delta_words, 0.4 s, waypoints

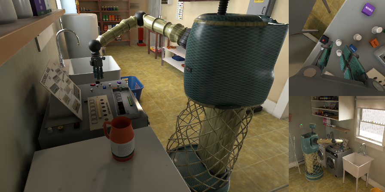R -352 491 1238, 0 100 1, 66 0 -75, 33. Base. Camera 573, 0 47 88, 100 -1 0

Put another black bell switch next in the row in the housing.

R left 28 down 24 away 43 cw 17 B500500500
